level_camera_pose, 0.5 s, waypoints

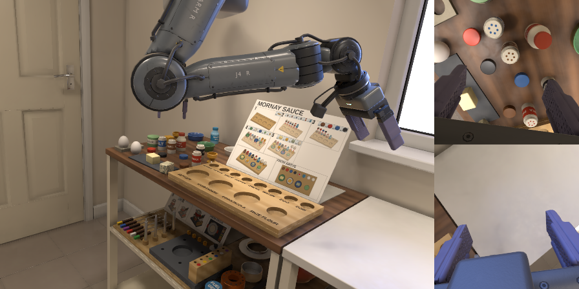R 370 158 717, 61 79 9, 25 -9 -96, 94. L -167 286 1390, 0 100 0, 98 0 21, 94. Base. Camera 453, 2 27 96, 100 -9 0
R593539429561579509525491404094 L458571597500600500598500521094 B500500500

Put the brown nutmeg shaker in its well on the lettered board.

R593540429 L459583598500600500598500521056
